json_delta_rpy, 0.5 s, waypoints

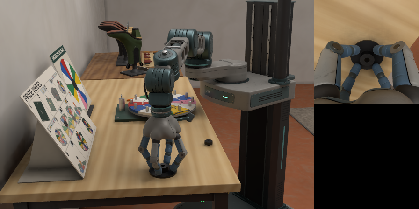R 641 323 25, 0 0 -100, 82 58 0, 48, tips 0 -33 158, 33 0 157, 0 33 157, -33 0 157. Base. Camera 1230 1216 552, -52 -80 -30, -83 55 -3

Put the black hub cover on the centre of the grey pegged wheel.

{"arm": {"position": {"x": 0.2, "y": -0.1, "z": 0.2}, "grip": 0.20, "thumb": {"thumb_x": 0.0, "thumb_y": 9.5, "thumb_z": 0.0}, "index": {"index_x": -8.0, "index_y": 0.0, "index_z": 0.0}, "middle": {"middle_x": 0.0, "middle_y": -8.0, "middle_z": 0.0}, "ring": {"ring_x": 8.0, "ring_y": 0.0, "ring_z": 0.0}}, "base": {"forward": -0.1, "left": 0.0, "turn_left": 0.0}}
